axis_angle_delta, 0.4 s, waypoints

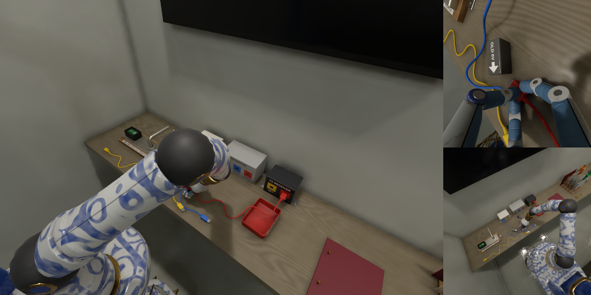R 481 83 20, -4 62 -78, 6 -78 -62, 7, tips 0 -4 141, 15 4 146, -15 4 145. Base. Camera 127 -352 705, 61 45 -65, 62 -79 2

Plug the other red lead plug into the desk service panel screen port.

position: 0.8 -4.3 7.2; rotation: 0.00 0.00 -1.00 22.3; gripper: 0.6; thumb: 0.0 0.6 -0.3; index: -3.0 -0.9 -1.9; middle: 3.0 -0.8 -1.9
base: 0.0 0.0 0.0
